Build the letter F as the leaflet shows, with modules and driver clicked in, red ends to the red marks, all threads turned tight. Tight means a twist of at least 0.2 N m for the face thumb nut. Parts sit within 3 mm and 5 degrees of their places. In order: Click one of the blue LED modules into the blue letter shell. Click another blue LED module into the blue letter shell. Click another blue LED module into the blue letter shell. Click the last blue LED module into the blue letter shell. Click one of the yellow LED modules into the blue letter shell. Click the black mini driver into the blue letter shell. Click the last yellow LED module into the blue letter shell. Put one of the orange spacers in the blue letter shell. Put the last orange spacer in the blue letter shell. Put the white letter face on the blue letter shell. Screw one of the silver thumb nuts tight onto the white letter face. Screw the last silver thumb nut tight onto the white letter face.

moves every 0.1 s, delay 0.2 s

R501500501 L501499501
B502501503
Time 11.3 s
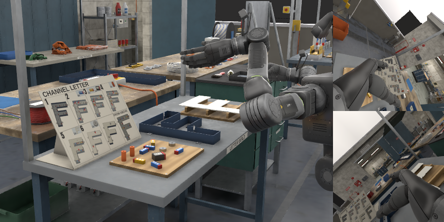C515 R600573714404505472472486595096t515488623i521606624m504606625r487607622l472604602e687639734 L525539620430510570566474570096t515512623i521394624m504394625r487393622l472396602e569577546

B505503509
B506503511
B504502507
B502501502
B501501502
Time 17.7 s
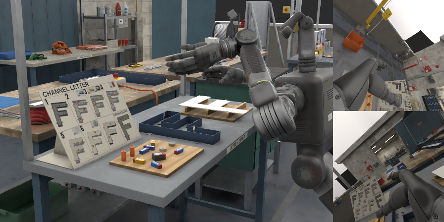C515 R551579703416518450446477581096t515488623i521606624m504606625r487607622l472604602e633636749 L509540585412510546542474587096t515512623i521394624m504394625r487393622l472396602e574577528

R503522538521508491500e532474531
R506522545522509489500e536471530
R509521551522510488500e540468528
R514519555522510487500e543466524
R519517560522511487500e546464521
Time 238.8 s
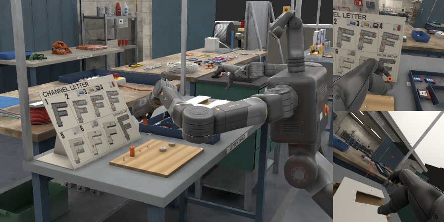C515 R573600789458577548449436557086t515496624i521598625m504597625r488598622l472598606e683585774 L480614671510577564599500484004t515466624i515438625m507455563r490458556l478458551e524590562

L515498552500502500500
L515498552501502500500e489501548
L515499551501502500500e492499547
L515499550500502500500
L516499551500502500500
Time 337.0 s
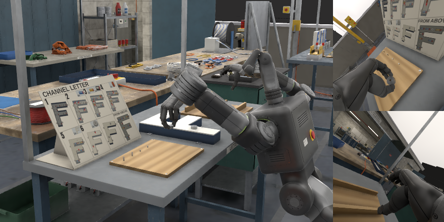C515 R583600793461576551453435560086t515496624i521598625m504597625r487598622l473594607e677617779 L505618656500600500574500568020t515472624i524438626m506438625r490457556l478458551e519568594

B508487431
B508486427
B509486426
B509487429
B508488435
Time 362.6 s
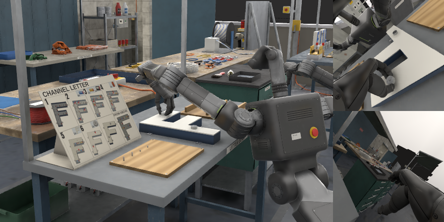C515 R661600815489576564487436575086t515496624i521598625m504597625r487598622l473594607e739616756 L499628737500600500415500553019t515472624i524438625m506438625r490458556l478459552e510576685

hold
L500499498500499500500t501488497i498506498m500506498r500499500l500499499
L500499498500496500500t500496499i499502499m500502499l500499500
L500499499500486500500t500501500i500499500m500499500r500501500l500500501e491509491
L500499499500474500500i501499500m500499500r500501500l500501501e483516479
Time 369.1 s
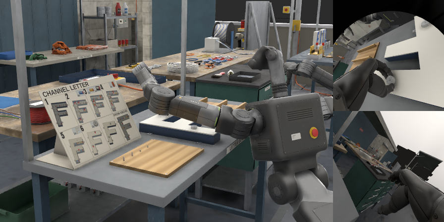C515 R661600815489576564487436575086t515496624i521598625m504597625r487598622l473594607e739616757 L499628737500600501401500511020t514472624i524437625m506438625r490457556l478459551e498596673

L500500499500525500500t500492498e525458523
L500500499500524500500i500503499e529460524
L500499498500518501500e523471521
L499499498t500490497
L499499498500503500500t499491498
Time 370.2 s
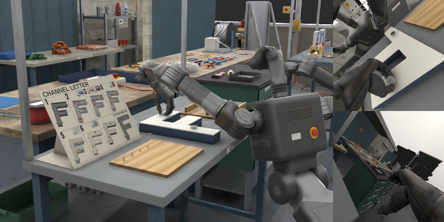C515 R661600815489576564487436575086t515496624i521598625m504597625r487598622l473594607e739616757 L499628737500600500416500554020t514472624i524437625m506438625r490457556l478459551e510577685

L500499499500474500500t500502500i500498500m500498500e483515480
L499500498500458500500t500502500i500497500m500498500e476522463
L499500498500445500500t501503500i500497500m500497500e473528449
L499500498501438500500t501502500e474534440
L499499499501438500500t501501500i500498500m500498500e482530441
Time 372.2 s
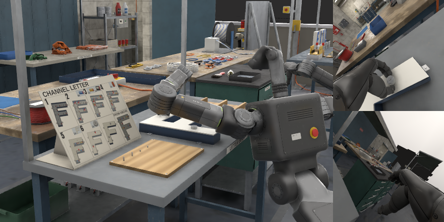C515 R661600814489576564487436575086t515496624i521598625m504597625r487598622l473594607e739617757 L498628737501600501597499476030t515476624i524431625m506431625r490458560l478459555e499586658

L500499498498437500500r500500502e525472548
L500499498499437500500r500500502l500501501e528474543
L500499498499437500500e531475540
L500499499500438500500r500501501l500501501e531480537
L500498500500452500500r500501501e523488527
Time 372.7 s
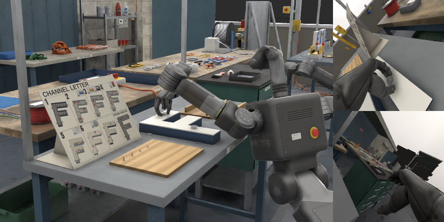C515 R661600815489576564487436575086t515496624i521598625m504597625r487598622l473594607e739617757 L499628737500600500563500578030t515476624i524431625m506431625r490458563l478460557e512572681

L500498500500475500500r500501501l501500501
Lr500501501l501500501
Lr500501501
Lr500500501l500500501
Lt500498500i500502500m500503500r500500501
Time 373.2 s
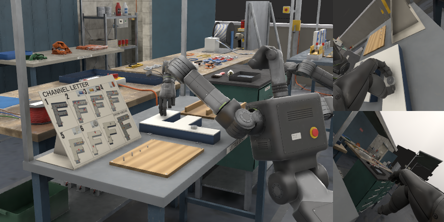C515 R661600815489576564487436575086t515496624i521598625m504597625r487598622l473594607e739616757 L499628737500600500513500599030t515476624i524431625m506431625r490460565l479461558e518569688

L500500499500501500500t500495500i500504500m500505500
L500500498501503500500i500504500m500505500
L500500498501504500500t500496500i500504500m500505500
L500499498500504500500t500501500i500504500m500505500
L500499498500504500500i500504500m500502500
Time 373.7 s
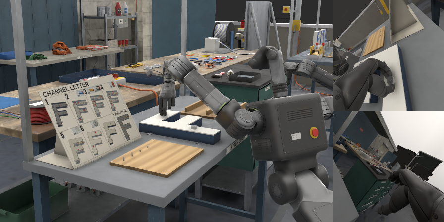C515 R661600815489576564487436575086t515496624i521598625m504597625r487598622l473594607e739616757 L499628737500600501516499599022t515473625i524435625m506436625r490460566l479461559e517568687

L500499499500506500500t500497499i499500500
L499499499500512500500t500490498i499501499m500503498r500500499l500500499
L500499499500520500500t501484496i499504498m500506497r500500497l500500497
L499500498500537500500t501483496i499507498m499507497l501500497
L499500498500552500500r500500497e486501470
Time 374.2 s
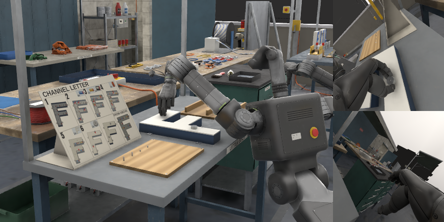C515 R661600815489576564487436575086t515496624i521598625m504597625r487598622l473594607e739616757 L499628737500600500530500595021t516473624i523436625m506438625r490460565l478461559e517568686

L499499498500560500500r500500497l501499498e476511459
L499499498500562500500t500485495i499507498r500500497l500500498e469523455
L499499499501562500500t499485496r500500497l500500498e468532452
L500500499501562500500r500500497l500500498e470540451
L500500499500562500500e474546451
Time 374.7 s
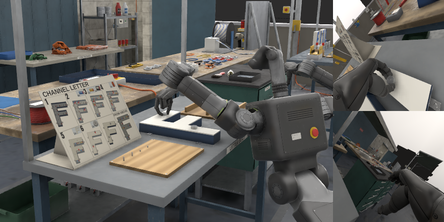C515 R661600814489576564487435575086t515496624i521598625m504597625r487598622l473594607e739616757 L498628737500600500598500519019t516471624i523436625m505438625r490460560l479460554e505575665

L500499499500561500500r500499498l500499498
L499499498500560500500
L500499498501558500500
L500499499501556500500t499485496r499499499l500499499
L500499499500554499500
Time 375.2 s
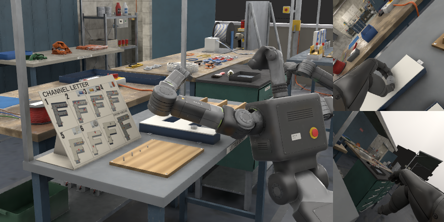C515 R661600814489576564487436575086t515496624i521598625m504597625r487598622l473594607e738617757 L498628737500600499563500423019t516471624i523436625m505438625r491459557l478459552e497595642

L500499499500552499500
L500499499500551499500t498486496i499509498m501508497r500498499e498505504
L500499499501551499500e498498513
L500499499500552499500
L501500499500555499500
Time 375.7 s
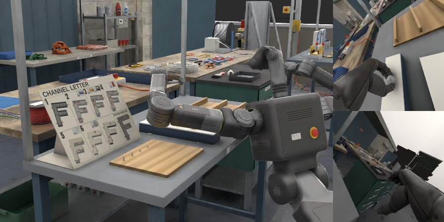C515 R661600814489576564487435575086t515496624i521598625m504597625r487598622l473594607e739616757 L498628737499600500475500403019t515470624i524436626m507437626r490457556l478458551e495601640

L501500499499558499500e499493544
L501500499499561499500
L501499499499562500500
L501500498500562500500t502486496i499508497e509494558
L501500498500552500500e511489549
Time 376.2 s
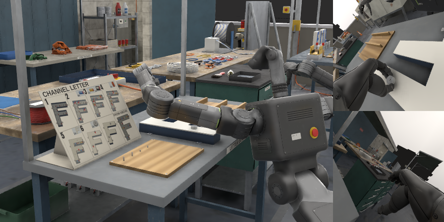C515 R661600815489576564487436575086t515496624i521598625m504597625r487598622l473594607e739617757 L498628737499600500404500472019t513471624i524437626m507437626r490457556l478458551e495598663

Re499501502 L501500499499537500500e515477533
L501500499499527500500e519465525
L500500498499524500500e524459522
L500500498500524500500e529458525
L500499498500519500500e525470519
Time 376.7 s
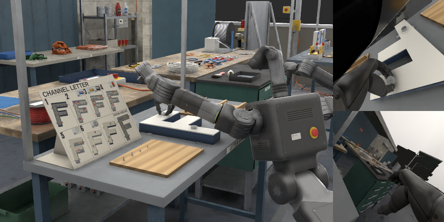C515 R661600814489576564487436575086t515496624i521598625m504597625r487598622l473594607e739617757 L499628737500600500408500539019t515472624i524438625m507438625r490457556l478458551e504585680

Li499506498m499507497
hold
hold
hold
L500499498500499500500t501488497i499504499m500506498
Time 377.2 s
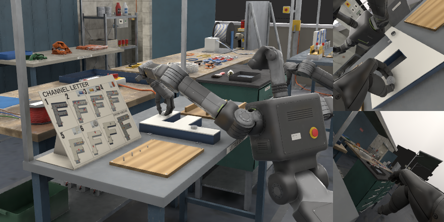C515 R661600815489576564487436575086t515496624i521598625m504597625r487598622l473594607e738617757 L499628737500600500415500553019t514472624i524438625m506438625r490457556l478458551e510577685

L500499498500496500500t500496499i500501499m500502499
L500499498500486500500t500501500i500499500m500499500e491508491
L500500499500474500500t500501500i500499500m500499500e483516480
L499500499500459499500t501501500i500498500m500498500e477522465
L499500498500448499500t501502500i500497500m500498500e475525452
L499500498500443499500t501504500i500496500m500496500e477529443
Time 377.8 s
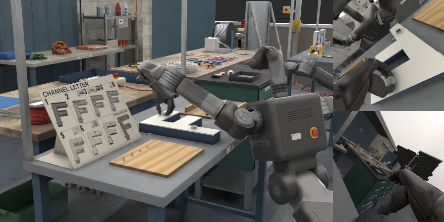C515 R661600815489576564487436575086t515496624i521598625m504597625r487598622l473594607e739617757 L499628737500600500407500536022t513474625i524436625m506437626r490457556l478458551e506580680

L499500499501441500500t502504500m500496500e482528442
Re500500501 L499499499501440500500t502504500i500499500e488526443
L500499499501441499500m500498500
L500499499502443499500
L501499499502446500500t500499500
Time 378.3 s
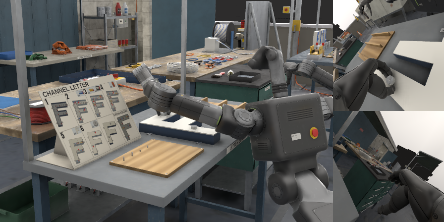C515 R661600814489576564487436575086t515496624i521598625m504597625r487598622l473594607e739616757 L498628737500600500425500434032t515479624i524432625m506431625r490457556l478458551e496594648

L501499500501449500500t500498500m500501500
L501499500501451500500e502505484
L501499499501452500500e499508496
L501499499501451500500t500499500
L500499499501449500500e497499517
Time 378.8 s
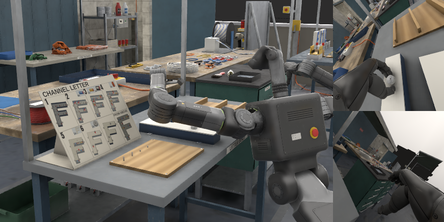C515 R661600814489576564487436575086t515496624i521598625m504597625r487598622l473594607e739617757 L498628737500600501507501400031t514477624i524432625m506432625r490457556l478458551e497598636

L501499500501446500500
L501499500501443500500
L501499500500442501500e505470545
L501499500499441501500m500499500r500501501l500501501e510466551
L501499500499441501500t501500500i500499500r500501502e515467554
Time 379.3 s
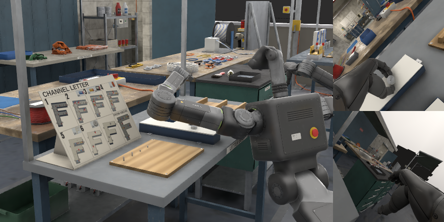C515 R661600814489576564487436575086t515496624i521598625m504597625r487598622l473594607e739617757 L498628737498600502585502448030t514477624i524432625m506432625r490457556l478458551e497591650

L501499500499442500500m500499500l500500501e520468551
L500500499499441500500r500500502l501500502e524469548
L500501499499444501500e524476544
L500501499499464501500
hold
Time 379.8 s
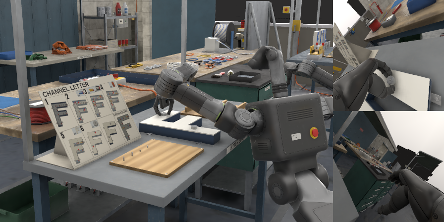C515 R661600815489576564487436575086t515496624i521598625m504597625r487598622l473594607e739617757 L499628737498600499592502538030t514476624i524431625m506431625r490458558l478459553e504578671

Lt502501501
L499501498
Lt503501501
Lt503498501m500502500r500502507l500502506
L499501499t502494500i500503501m500505500
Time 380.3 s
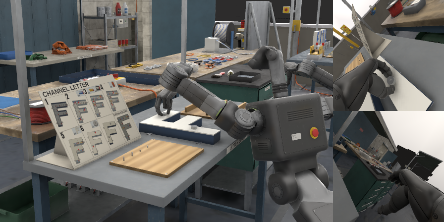C515 R661600814489576564487435575086t515496624i521598625m504597625r487598622l473594607e738617757 L499628737497600498576504565031t514476624i524431625m506431625r490458559l478459554e508576677

L499500499t501493500m500505500e502497501
Lt501492499i500505500m500505500
L499500498500501500500t501498500i500506500m500505500
L500500498500504500500i500506500m500501500
L500500498500507499500t501486496i499505498m500505497r500500499l501500499
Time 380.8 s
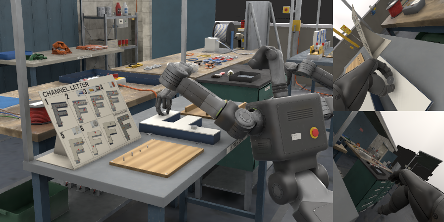C515 R661600815489576564487436575086t515496624i521598625m504597625r487598622l473594607e739616757 L499628737497600498576504565022t514472625i524435626m506436626r490460566l478461559e508575677

L500500499500511499500t502471489i497511495m500511494r500500497l501500498
L500500498500514500500t504460481i496518492m499517491l501500497
L499500498500517500500i497519493m499517492r500500497
L499499498500519500500r500500497l501500497
L499499498500520500500r500500497e496500484
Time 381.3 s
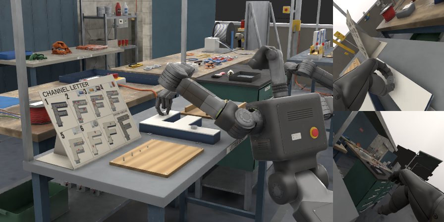C515 R661600815489576564487436575086t515496624i521598625m504597625r487598622l473594607e739616757 L499628737497600499586503550017t516469624i523436625m505438624r490460563l479461557e507575673

L498499498500521500500r500500497l500500498
L498499498500521500500t502463482r500499497l500500498
L498499498500520500500
L499499498500520500500r500499498l500499498
L499499499500521500500
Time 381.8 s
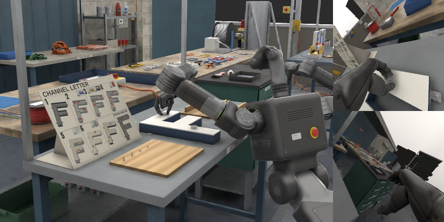C515 R661600815489576564487436575086t515496624i521598625m504597625r487598622l473594607e739616756 L499628737496600500599504516017t516469624i524437625m505438625r490460558l479461553e504577664

L499499499500521500500
L499499499500521500500t501463482i496519492r499499499l500499499e491516482
L498499499500521500500
L499499499500521500500
L499499499501520500500r500498499l500499500e492520483
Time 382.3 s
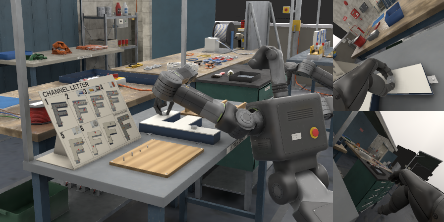C515 R661600814489576564487436575086t515496624i521598625m504597625r487598622l473594607e739616757 L499628737496600500598504480017t517469624i524436625m505438625r490458557l478459551e500583655

L499499499501521500500
L499499499500520500500
L499499499500518500500t497463482i498520492
L500499500501512500500
L500499500
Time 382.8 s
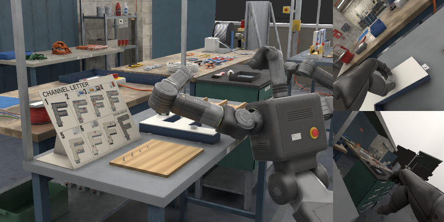C515 R661600814489576564487436575086t515496624i521598625m504597625r487598622l473594607e738617757 L498628737497600502587504450017t520469624i523436625m505440624r490457556l478458551e497590648

Lt494463482m501514493
hold
hold
L500499500500506500500
L500499500500510500500t493463482
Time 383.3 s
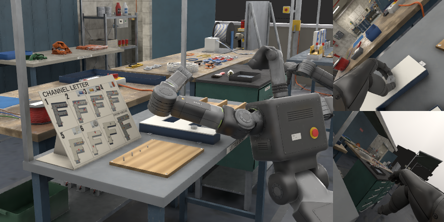C515 R661600814489576564487435575086t515496624i521598625m504597625r487598622l473594607e738617757 L498628737497600502581504442017t520469624i524436625m506439625r490457556l478458551e497592645

hold
Lt492463482
hold
hold
Lt494480493i499510497m500507497
L501498501t501500500i500501500m500501500
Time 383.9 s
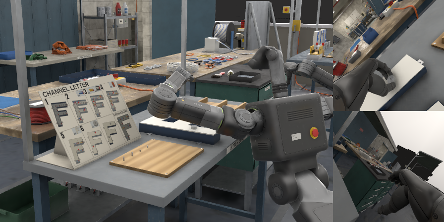C515 R661600814489576564487436575086t515496624i521598625m504597625r487598622l473594607e738617757 L498628737497600502576504435017t519470624i524436625m506439625r490457556l478458551e497594644

Lt500501500i500499500m500499500
L501497500t500501500i500498500m500498500
L501497499t499501500i500497500m500498500
L501496499i500497500m500498500
L500493499t498506500i500494500m500493500r500502504l501502502
L500490499t497505500i499497500m500492500r500501503l501502503
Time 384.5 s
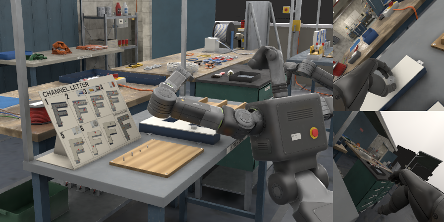C515 R661600814489576564487436575086t515496624i521598625m504597625r487598622l473594607e739617757 L498627737497600503576504435024t519473625i524432625m506436625r490457556l478458551e497593644

L501489499t497503500m500495500r500502506l501502506
L501489499r500500504
L500492499t498500500r500500504
L500496499r500500502l500500502
Lr500500502l500500502
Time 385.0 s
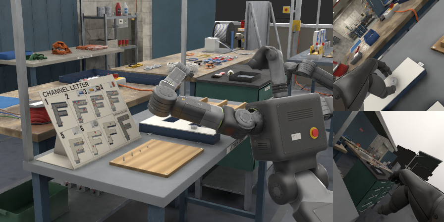C515 R661600814489576564487435575086t515496624i521598625m504597625r487598622l473594607e739617757 L498623737497600503576504435034t516478625i523429625m506429625r490458563l479461557e497592644

hold
Lr500501501
L500493499t500505500i500495500m500495500r500501501
L501483498t500510500i500489500m500490500
L503471495503500503500t500512500i500488500m500488500e500499500
L507462489507501508500r500500501e500502494
L509458483511502513500e500506489
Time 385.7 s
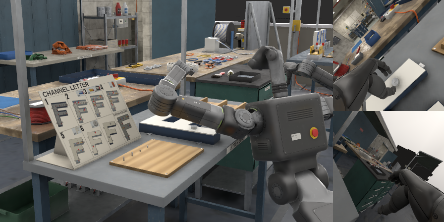C515 R661600814489576564487436575086t515496624i521598625m504597625r487598622l473594607e739617757 L498618737497600503576504435048t515484625i523421626m506421625r490459565l479461559e497591645

L512457479514502515500e500508484
L513458477515503516500e500510483
L513458476515503517500e500510483
L512461478515502516500e501508487
L511464480514502514500e501507488
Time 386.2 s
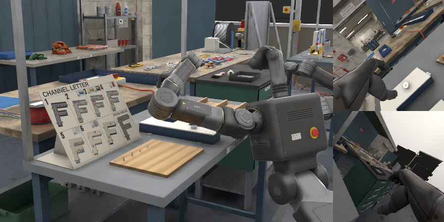C515 R661600814489576564487436575086t515496624i521598625m504597625r487598622l473594607e739616757 L502599729476594523570533436059t515490625i523416625m506416625r490459566l479461559e497594638

L509470483511502512500e501506490
L507477487508502509500e501504494
L504485492506501505500e500504498
hold
hold
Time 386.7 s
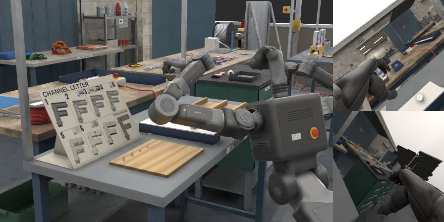C515 R661600814489576564487436575086t515496624i521598625m504597625r487598622l473594607e739617757 L507581721456578544555563445059t515490625i523416625m506416625r490459566l479461559e498598632

hold
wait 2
L501499498500500501500
hold
hold
L500499499
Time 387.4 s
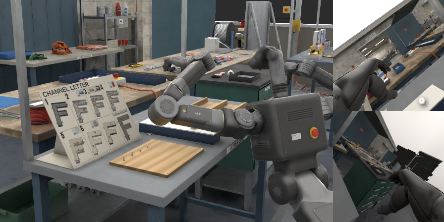C515 R661600814489576564487436575086t515496624i521598625m504597625r487598622l473594607e739617757 L507580720455577545554564446059t515490625i523416625m506416625r490459566l479461559e498598632

hold
hold
hold
hold
hold
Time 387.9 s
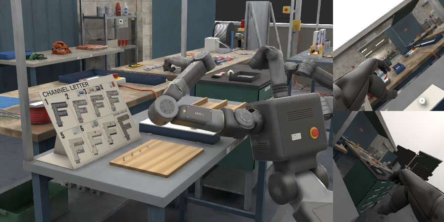C515 R661600814489576564487436575086t515496624i521598625m504597625r487598622l473594607e739617757 L507580720455577545554564446059t515490625i523416625m506416625r490459566l479461559e498598632

hold
hold
hold
hold
hold
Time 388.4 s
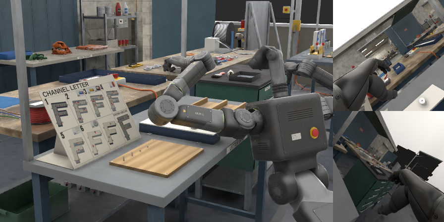C515 R661600814489576564487436575086t515496624i521598625m504597625r487598622l473594607e739617757 L507580720455577545554564446059t515490625i523416625m506416625r490459566l479461559e498598632

done
